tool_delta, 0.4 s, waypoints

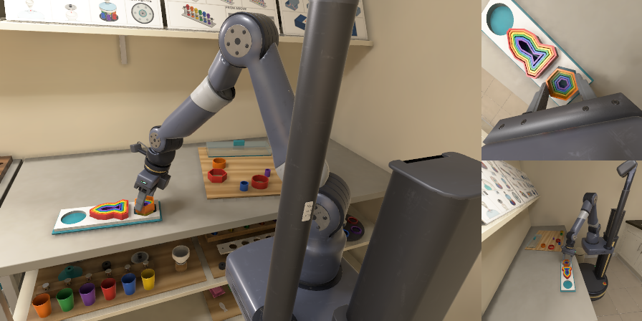R -250 509 741, -34 94 7, 22 0 98, 53. Base. Camera 558, 3 44 90, 100 -7 0

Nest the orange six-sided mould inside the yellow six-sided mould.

R498500509499500501492 B500499500
